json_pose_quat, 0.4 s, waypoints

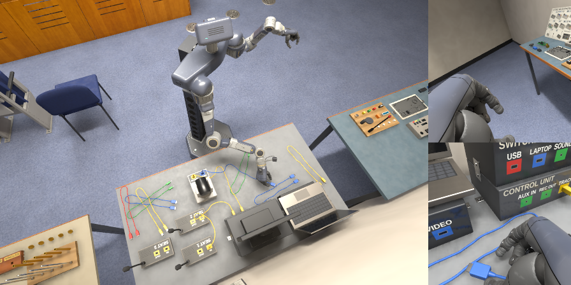R 657 -360 39, 61 6 -79, 9 -100 0, 20, tips 15 22 125, 15 71 126, 6 44 74, -10 40 66, -21 39 60. L 411 468 430, 47 3 -88, -61 -72 -34, 19, tips 15 -23 124, 15 -71 126, 6 -44 74, -10 -40 66, -21 -39 60. Base. Camera 503 -872 1477, -20 38 -90, 89 46 0
{"right": {"position": [0.657, -0.360, 0.039], "rotation": [0.015, -0.945, -0.043, -0.325], "gripper": 0.020, "thumb": [0.015, 0.022, 0.125], "index": [0.015, 0.071, 0.126], "middle": [0.006, 0.044, 0.074], "ring": [-0.010, 0.040, 0.066], "little": [-0.021, 0.039, 0.060]}, "left": {"position": [0.411, 0.468, 0.430], "rotation": [0.102, -0.901, 0.361, -0.219], "gripper": 0.019, "thumb": [0.015, -0.023, 0.124], "index": [0.015, -0.071, 0.126], "middle": [0.006, -0.044, 0.074], "ring": [-0.010, -0.040, 0.066], "little": [-0.021, -0.039, 0.060]}, "base": [0.000, 0.000, 0.000]}

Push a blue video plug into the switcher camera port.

{"right": {"position": [0.677, -0.356, 0.016], "rotation": [0.014, -0.945, -0.041, -0.325], "ring": [-0.010, 0.041, 0.066]}, "left": {"position": [0.411, 0.469, 0.429], "thumb": [0.015, -0.024, 0.124], "index": [0.015, -0.070, 0.126], "ring": [-0.010, -0.041, 0.066], "little": [-0.021, -0.039, 0.059]}}
